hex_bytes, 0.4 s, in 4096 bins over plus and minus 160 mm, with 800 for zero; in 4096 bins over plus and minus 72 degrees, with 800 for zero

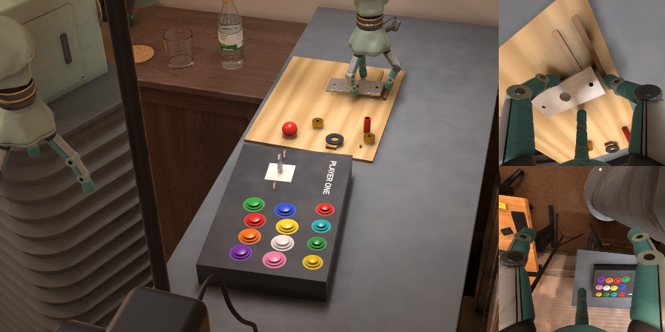R -364 748 944, 0 100 0, 67 0 74, 142, tips 0 -82 147, 71 41 147, -71 41 147. L 240 986 1572, 4 100 -1, 94 -4 -34, 76, tips 0 46 146, 40 -23 147, -40 -23 147. Base. Camera 1022, -3 61 79, 100 5 0

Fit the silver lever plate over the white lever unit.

8008008008008008000008008008008008008008008008008087848227F87FD800774800800800800800800800800800800800800
